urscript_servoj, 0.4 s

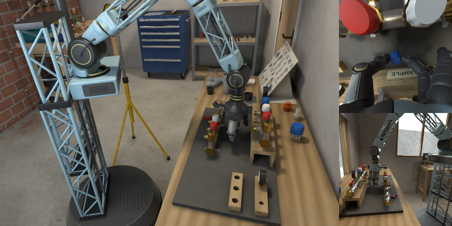R joints 18 50 -9 102 14 29 -91, 666 -276 75, 0 0 -100, 57 82 0, 24, tips 0 -25 174, 30 111 168, 0 23 177, -30 107 171. Torso joints 585. Base. Camera 303 -1137 733, 8 86 -51, 99 -13 -7
servoj([0.3098, 0.8707, -0.1561, 1.7803, 0.2504, 0.5095, -1.5953])
rq_move(215)
set_thumb([0.000, -0.025, 0.174])
set_index([0.030, 0.111, 0.168])
set_middle([0.000, 0.023, 0.177])
set_ring([-0.030, 0.107, 0.171])
set_torso([0.585])
set_base([0.000, 0.000, 0.0000])

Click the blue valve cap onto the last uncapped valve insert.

servoj([0.1683, 0.7037, -0.2549, 1.8892, 0.3152, 0.5883, -1.3940])
rq_move(240)
set_thumb([0.000, 0.007, 0.159])
set_index([0.030, 0.099, 0.175])
set_middle([0.000, -0.025, 0.149])
set_ring([-0.030, 0.101, 0.174])
set_base([0.000, 0.000, -0.0004])
